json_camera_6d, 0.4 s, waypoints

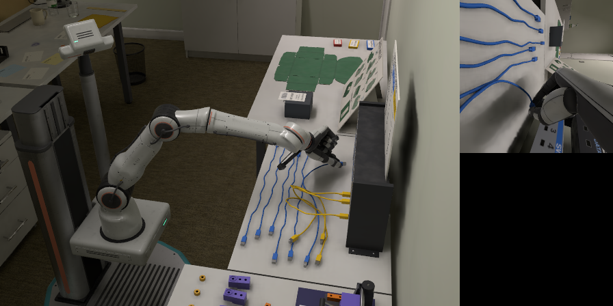R 388 31 1921, 78 53 33, -2 -51 86, 0, tips 21 53 176, 23 81 179, 9 64 89, -14 59 80, -31 60 72. Base. Camera 1144, -3 -83 -55
{"arm": {"position": [0.388, 0.031, 1.921], "rotation": [-0.621, 0.683, 0.385, -0.022, -0.506, 0.862], "gripper": 0.000, "thumb": [0.021, 0.053, 0.176], "index": [0.023, 0.081, 0.179], "middle": [0.009, 0.064, 0.089], "ring": [-0.014, 0.059, 0.080], "little": [-0.031, 0.060, 0.072]}, "base": [0.000, 0.000, 0.000]}

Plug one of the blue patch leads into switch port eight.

{"arm": {"position": [0.307, 0.000, 1.900], "rotation": [-0.654, 0.731, 0.194, 0.020, -0.240, 0.971], "gripper": 0.000, "thumb": [0.024, 0.070, 0.171], "index": [0.025, 0.063, 0.172], "middle": [0.009, 0.064, 0.089], "ring": [-0.015, 0.060, 0.080], "little": [-0.030, 0.059, 0.072]}, "base": [0.000, 0.000, 0.000]}
